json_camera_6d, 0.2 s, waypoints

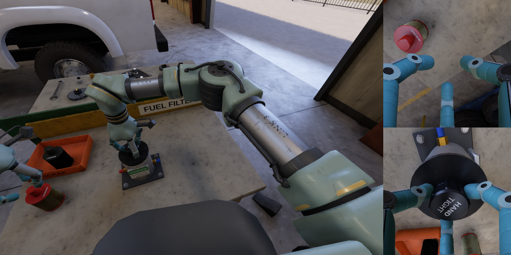R -216 75 551, -2 69 72, -39 66 -64, 40, tips 0 -26 145, 25 17 145, -24 14 145. L -432 150 392, 0 69 72, 99 -12 12, 39, tips 0 27 146, 24 -14 146, -24 -14 146. Base. Camera 612, 1 -69 -72
{"right": {"position": [-0.216, 0.075, 0.551], "rotation": [0.922, 0.289, -0.257, -0.386, 0.662, -0.642], "gripper": 0.040, "thumb": [0.000, -0.026, 0.145], "index": [0.025, 0.017, 0.145], "middle": [-0.024, 0.014, 0.145]}, "left": {"position": [-0.432, 0.150, 0.392], "rotation": [-0.167, -0.711, 0.683, 0.986, -0.118, 0.119], "gripper": 0.039, "thumb": [0.000, 0.027, 0.146], "index": [0.024, -0.014, 0.146], "middle": [-0.024, -0.014, 0.146]}, "base": [0.000, 0.000, 0.000]}

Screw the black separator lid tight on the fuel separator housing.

{"right": {"position": [-0.211, 0.078, 0.551], "rotation": [0.534, 0.609, -0.586, -0.845, 0.381, -0.375], "gripper": 0.025, "thumb": [0.002, -0.004, 0.134], "index": [-0.016, -0.007, 0.113], "middle": [0.014, 0.006, 0.124]}, "left": {"position": [-0.432, 0.150, 0.391], "rotation": [-0.168, -0.713, 0.681, 0.986, -0.117, 0.121], "gripper": 0.039, "thumb": [0.000, 0.027, 0.146], "index": [0.023, -0.014, 0.146], "middle": [-0.024, -0.014, 0.146]}, "base": [0.000, 0.000, 0.000]}
